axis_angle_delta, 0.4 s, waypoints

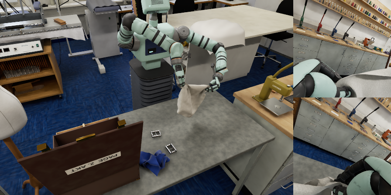R 556 -61 346, 7 16 -98, 91 -42 0, 0, tips 15 39 102, 19 48 105, 6 42 103. L 556 130 256, -4 -92 -39, -100 4 -1, 0, tips 14 -39 104, 19 -44 106, 4 -33 102. Base. Camera 1308 -578 935, -74 30 -61, 38 92 -2

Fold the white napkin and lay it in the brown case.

right position: -0.8 0.2 -1.1; rotation: -0.39 -0.04 0.92 7.9; thumb: 0.3 2.8 -1.8; index: -0.4 -2.4 -1.3; middle: -0.2 -0.8 -0.5
left position: -0.8 1.4 1.8; rotation: 1.00 -0.07 0.00 14.0; thumb: 0.5 -3.5 -2.3; index: -0.4 2.9 -1.7; middle: 0.1 0.6 -0.4
base: 0.0 0.0 0.0
